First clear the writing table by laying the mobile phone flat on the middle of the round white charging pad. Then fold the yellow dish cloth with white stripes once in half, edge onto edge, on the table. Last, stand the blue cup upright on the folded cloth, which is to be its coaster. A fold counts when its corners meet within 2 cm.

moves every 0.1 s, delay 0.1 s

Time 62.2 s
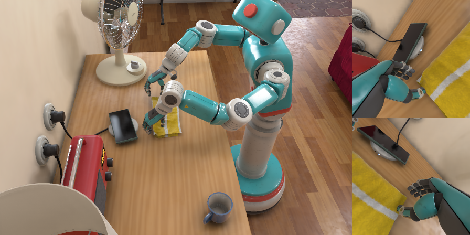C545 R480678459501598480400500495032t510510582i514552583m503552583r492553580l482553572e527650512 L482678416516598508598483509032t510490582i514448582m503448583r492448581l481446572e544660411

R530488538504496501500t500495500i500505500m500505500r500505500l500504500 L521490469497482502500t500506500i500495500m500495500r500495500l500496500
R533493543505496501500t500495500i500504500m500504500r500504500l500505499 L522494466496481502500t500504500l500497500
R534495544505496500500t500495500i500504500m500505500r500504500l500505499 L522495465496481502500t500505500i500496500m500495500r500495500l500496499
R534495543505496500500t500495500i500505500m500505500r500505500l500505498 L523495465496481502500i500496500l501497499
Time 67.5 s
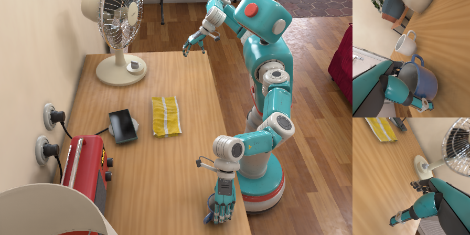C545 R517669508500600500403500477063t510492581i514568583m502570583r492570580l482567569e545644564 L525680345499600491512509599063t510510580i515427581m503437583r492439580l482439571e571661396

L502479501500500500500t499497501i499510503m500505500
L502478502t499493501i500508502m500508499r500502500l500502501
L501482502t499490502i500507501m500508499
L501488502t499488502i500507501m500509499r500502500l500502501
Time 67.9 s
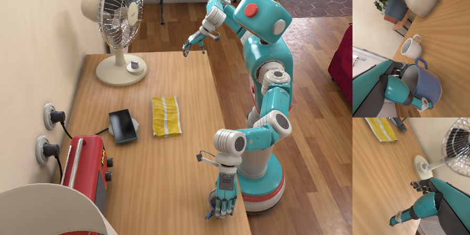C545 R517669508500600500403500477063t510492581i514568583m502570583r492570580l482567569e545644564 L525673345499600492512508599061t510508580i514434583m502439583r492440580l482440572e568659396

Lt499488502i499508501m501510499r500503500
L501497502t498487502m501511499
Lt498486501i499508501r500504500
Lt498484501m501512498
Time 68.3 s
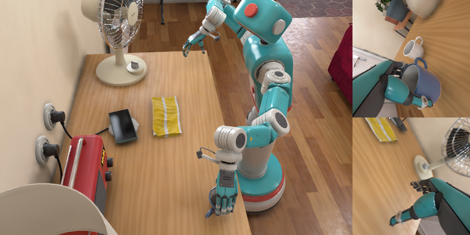C545 R517669508500600500403500477063t510492581i514568583m502570583r492570580l482567569e545644564 L525671345499600492512508599060t511507581i514436583m502439583r491440580l482441572e567658397

L501499503t498483501i500509501m501513498
L498499510500502500500t498482501i500510501m501514498r501505500
L494499520499504500500
L490499531499505501500
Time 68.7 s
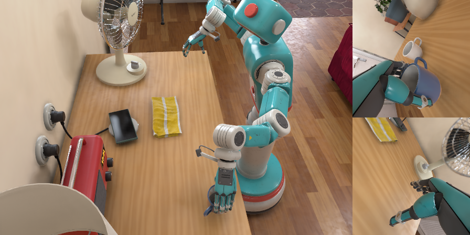C545 R517669508500600500403500477063t510492581i514568583m502570583r492570580l482567569e545644564 L524671347499600492514508599059t511506581i515437583m502439583r492441580l482441572e567658397

L488499540499507501500
L486499545499508501500
L484499547498509501500
L483499548498509501500
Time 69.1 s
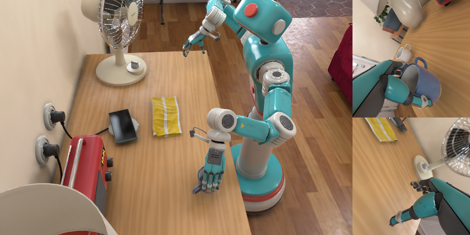C545 R517669508500600500403500477063t510492581i514568583m502570583r492570580l482567569e545644564 L518671363497599490524511597058t511506581i515437583m502439583r492441580l482441572e571660395

L483499548499509501500t497482501i499508501
L484499548499508501500e484500504
L484499548499508501500e481500506
L484499547498509501500e480501507
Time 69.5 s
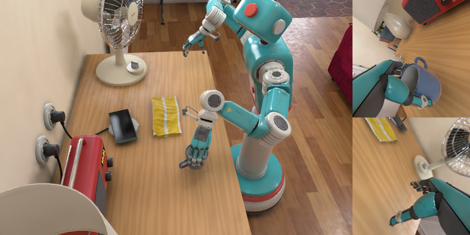C545 R517669508500600500403500477063t510492581i514568583m502570583r492570580l482567569e545644564 L511671380495599488534513593059t511506581i515437583m502439583r492441580l482441572e568661396

L483499547498509501500
L483499547498509501500t497483501
L484499547499509501500
L484499547499509501500e473495516
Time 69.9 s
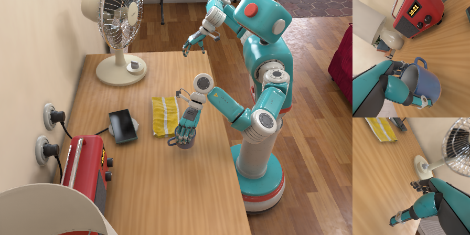C545 R517669508500600500403500477063t510492581i514568583m502570583r492570580l482567569e545644564 L503671402491599486547517587059t510506581i515437583m502439583r492440580l482441572e559661400

L484499547498508501500e475489517
L484498547498508501500e474487521
L484498547499509501500e474492523
L485500545499509501500e476493524
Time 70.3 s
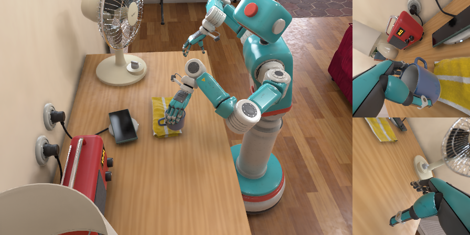C545 R517669508500600500403500477063t510492581i514568583m502570583r492570580l482567569e545644564 L495671422488598485557519580059t510506581i515437583m502439583r492440580l482441572e549658407

L486501541499508500500e479491524
L489503531499506501500e486491518
L494508521499504501500e491494512
L497511511e495499507
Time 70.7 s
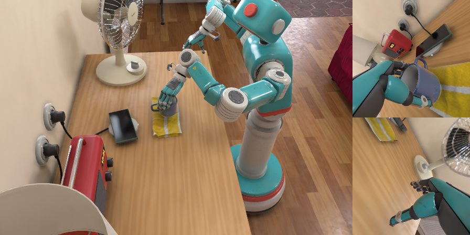C545 R517670508500600500403500477063t510492581i514568583m502570583r492570580l482567569e545644564 L490672437486598484564521573059t510506581i515437583m502439583r492440580l482441572e541655416

L500512505e498502502
L501508501
hold
hold
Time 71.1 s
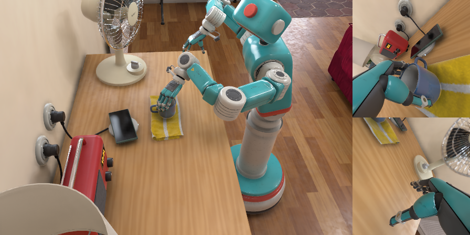C545 R517670508500600500403500477063t510492581i514568583m502570583r492570580l482567569e545644564 L489676439486598484565521573059t510506581i515437583m502439583r492440580l482441572e540654417

hold
Lt498483501i499507501m501514499r500506501
hold
L501499498
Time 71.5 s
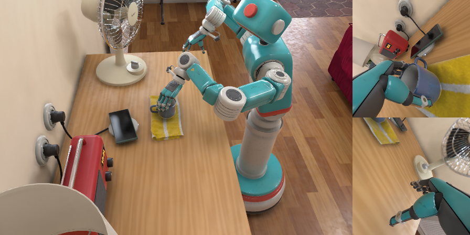C545 R517669508500600500403500477063t510492581i514568583m502570583r492570580l482567569e545644564 L489676439486598484565521573059t510506581i515437583m503439583r492441581l482441572e540654417

Lr500504500
hold
hold
L501502500
L501506500
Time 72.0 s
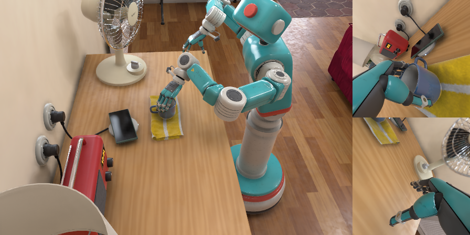C545 R517669508500600500403500477063t510492581i514568583m502570583r492570580l482567569e545644564 L489676438486598484565521573059t510506581i515437583m503439584r491441581l482441572e540654417

L501508500
L502507500
L502505500
Lt498488501i499506501m500511499r501503500
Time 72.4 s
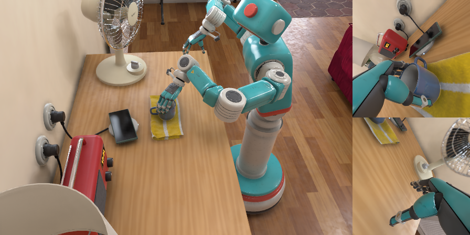C545 R517669508500600500403500477063t510492581i514568583m502570583r492570580l482567569e545644564 L489679438485598484565522573059t510506581i515436583m503439583r491440581l482441572e540656416

Lt499496501i500502501m500504500r500501500
Lt500502500i500499500m500499500r500499500l500499500
Lt500504499i500498500m500497500r500497500l500497499
Lt500504499i499498500m500495500r500495500l500495498
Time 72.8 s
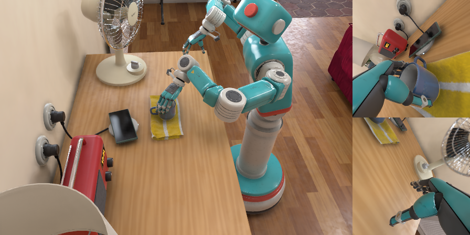C545 R517670508500600500403500477063t510492581i514568583m502570583r492570580l482567569e545644564 L489679439486598484565522573062t510507581i515433582m502438583r491440581l482441572e540656417

Lt500509495i499488493m500484494r500485496l500485491
L501501499t500511493i498488492r500486496
Lt498508493i498490492r500488495
Li499497496
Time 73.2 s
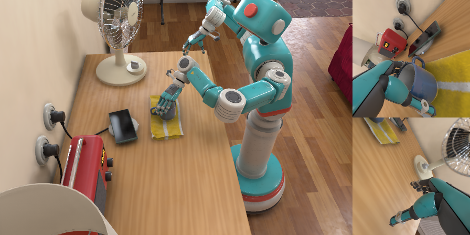C545 R517670508500600500403500477063t510492581i514568583m502570583r492570580l482567569e545644564 L489680438486598484565521573063t510517577i514423579m502424579r491427578l482430566e540656416

Li500502500
Lt500499500l500497498
Lt501500500i501502502
Ll499497498
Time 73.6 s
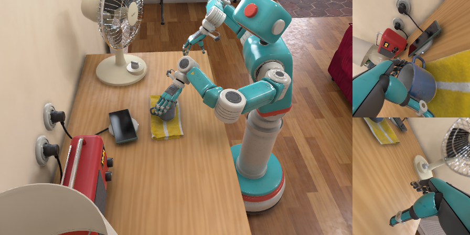C545 R517669508500600500403500477063t510492581i514568583m502570583r492570580l482567569e545644564 L489680438486598484565521573063t508521572i513420576m502421577r491421575l482426564e540656416

Lt501501500l499498498
Lt501502499
Lt500502499l500499499
Lt500502499
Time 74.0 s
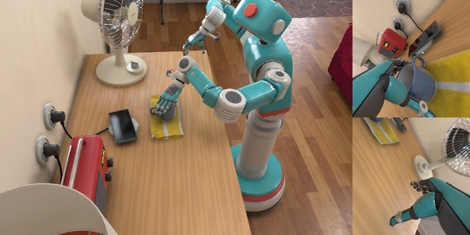C545 R517669508500600500403500477063t510492581i514568583m502570583r492570580l482567569e545644564 L489680438486598484565521573063t510522572i514422577m502421577r491421575l482425563e540656416

hold
Lt499500500
Lt500497503
Lt500495504
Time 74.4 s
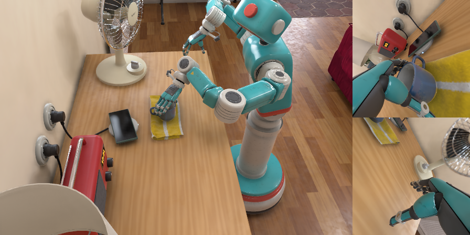C545 R517669508500600500403500477063t510492581i514568583m502570583r492570580l482567569e545644564 L489680438486598484565521573063t510524571i514422577m502421577r491421575l482424562e540656416

Lt501495504
Lt500496503
Lt500497502
hold
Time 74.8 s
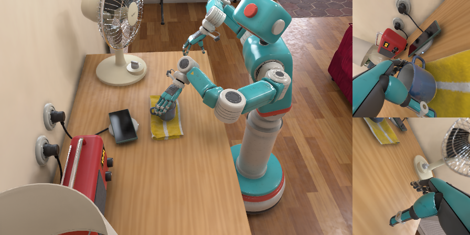C545 R517669508500600500403500477063t510492581i514568583m502570583r492570580l482567569e545644564 L489680438486598484565521573063t510518576i514422577m502421577r491421575l482424562e540656416

Lt500499500
hold
hold
L501493500
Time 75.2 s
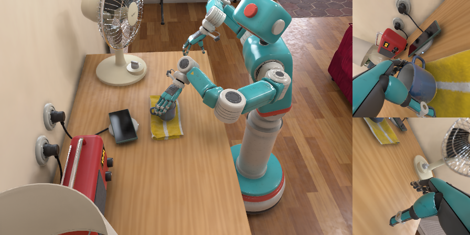C545 R517669508500600500403500477063t510492581i514568583m502570583r492570580l482567569e545644564 L489680438486598484565521573063t510517577i514422577m502421577r491421575l482424562e540656416

L502485500e500489502
L502476499e503480502
L503472497500501500500e505477501
L508475487501504498500e512484491
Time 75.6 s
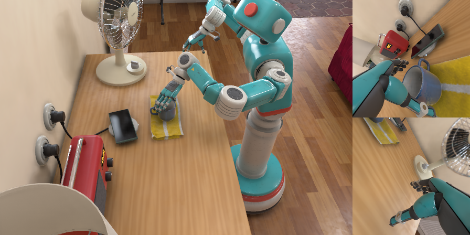C545 R517669508500600500403500477063t510492581i514568583m502570583r492570580l482567569e546644564 L489674438486598484565521573063t510517576i514422577m502421577r491421575l482424562e540652417

L515480475502507497500e521493479
L521486464503510497500
L524490459503512497500
L525492457503513496500
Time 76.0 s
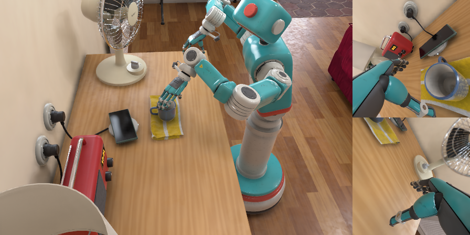C545 R517670508500600500403500477063t510492581i514568583m502570583r492570580l482567569e545644564 L493667431487598487571518568063t510517576i514422577m502421577r491421575l482424562e549648409

L524492457503512496500
L523493461503511496500
L520494466503510496500
L515496474502508497500
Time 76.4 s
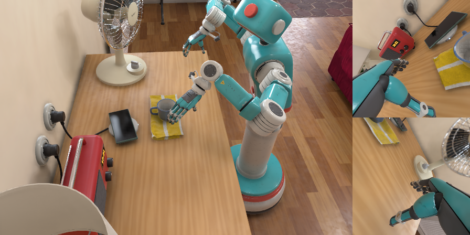C545 R517669508500600500403500477063t510492581i514568583m502570583r492570580l482567569e545644564 L504663412491599495584510554063t510517576i514422577m502421577r491421575l482424562e565652398

L510497483501505498500
L506498492
hold
hold
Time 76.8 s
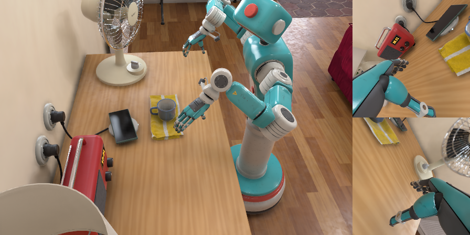C545 R517669508500600500403500477063t510492581i514568583m502570583r492570580l482567569e545644564 L508662403494600497588506547063t510517576i514422577m502421577r491421575l482424562e570654396

hold
hold
hold
L501499502
hold
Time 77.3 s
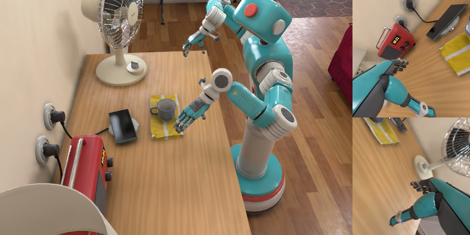C545 R517669508500600500403500477063t510492581i514568583m502570583r492570580l482567569e545644564 L508662403494600497588506547063t510517576i514422577m502421577r491421575l482424562e571654396

hold
hold
hold
hold
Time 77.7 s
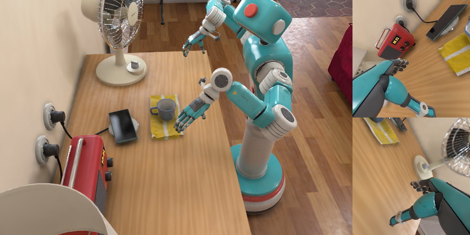C545 R517669508500600500403500477063t510492581i514568583m502570583r492570580l482567569e545644564 L508662404494600497588506547063t510517576i514422577m502421577r491421575l482424562e570654396

hold
hold
hold
hold
hold
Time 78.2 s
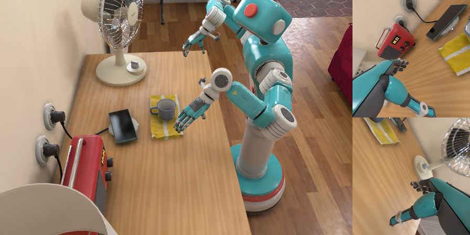C545 R517669508500600500403500477063t510492581i514568583m502570583r492570580l482567569e545644564 L508662404494600497588506547063t510517576i514422577m502421577r491421575l482424562e570654396

hold
hold
hold
hold
hold
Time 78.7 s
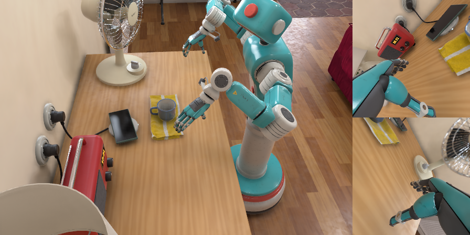C545 R517669508500600500403500477063t510492581i514568583m502570583r492570580l482567569e545644564 L508662404494600497588506547063t510517576i514422577m502421577r491421575l482424562e570654396

done
